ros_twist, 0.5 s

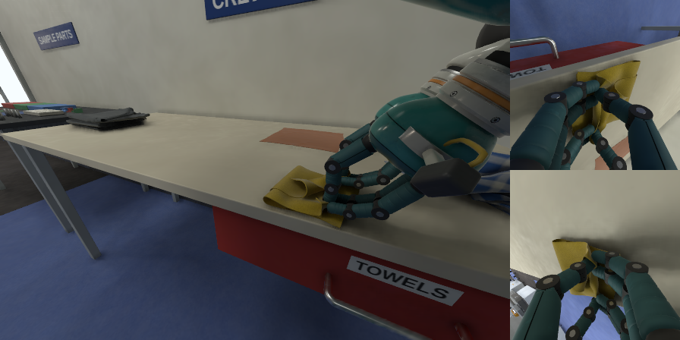R 465 -168 831, 24 48 -84, -52 -67 -53, 0, tips 0 -8 145, 12 4 146, -12 3 146. L 393 -118 830, 37 39 -84, 45 72 53, 0, tips 0 8 146, 12 -2 147, -12 -2 146. Base. Head 0 26. Camera 192 0 974, 90 0 -44, 0 -100 0

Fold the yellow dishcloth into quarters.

right_twist: {linear: {x: 0.000, y: -0.001, z: 0.001}, angular: {x: -0.03, y: 0.02, z: 0.00}}
right_gripper: {position: 0.000}
right_thumb: {thumb_x: 0.000, thumb_y: -0.005, thumb_z: 0.002}
right_index: {index_x: 0.000, index_y: 0.002, index_z: 0.002}
right_middle: {middle_x: 0.000, middle_y: 0.005, middle_z: 0.003}
left_twist: {linear: {x: -0.001, y: -0.003, z: 0.001}, angular: {x: -0.03, y: 0.03, z: 0.00}}
left_gripper: {position: 0.000}
left_thumb: {thumb_x: 0.000, thumb_y: 0.004, thumb_z: 0.002}
left_index: {index_x: 0.000, index_y: -0.004, index_z: 0.002}
left_middle: {middle_x: 0.000, middle_y: -0.004, middle_z: 0.002}
cmd_vel: {linear: {x: 0.000, y: 0.000}, angular: {z: 0.000}}
head: {pan: 0.00, tilt: 0.00}
